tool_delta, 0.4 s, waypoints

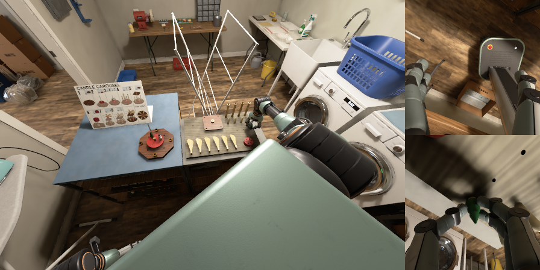R 346 747 593, 7 99 8, -80 0 60, 13, tips 0 -16 145, 12 15 147, -12 14 147. L -310 673 -91, -4 100 -2, 81 4 59, 126, tips 0 75 145, 12 -74 147, -12 -74 147. Base. Camera 1597, 0 82 57, 100 0 0

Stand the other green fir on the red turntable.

R498501486500500499487t500506498i500494498m500495498 L500499500500501500500 B500500500
